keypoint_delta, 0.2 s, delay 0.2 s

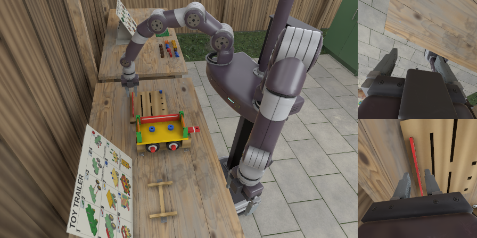R -250 843 1091, 0 100 0, 99 0 16, 36. L 219 712 379, 0 100 0, -41 0 91, 94. Base. Camera 1693, 2 69 72, 100 -3 0

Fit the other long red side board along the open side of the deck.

R500516499500499499500500498 L500500500499500504502500496 B500500500
